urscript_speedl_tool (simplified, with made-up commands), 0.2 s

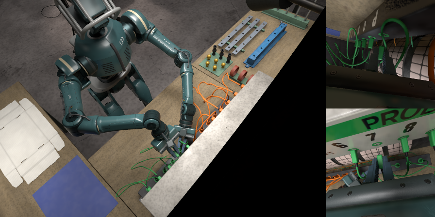R -28 865 278, 37 86 -34, -69 1 -72, 11. L -4 1038 351, -23 50 -83, 96 0 -27, 11. Base. Camera 1134, -8 86 50, 100 9 0

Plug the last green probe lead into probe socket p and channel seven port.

right: speedl(in_tool([0.000, 0.000, 0.000, 0.00, 0.00, 0.00]), a=5)
right: rq_move(255)
left: speedl(in_tool([0.000, 0.000, 0.000, 0.00, 0.00, 0.00]), a=5)
left: rq_move(255)
set_base([0.000, 0.000, 0.00])
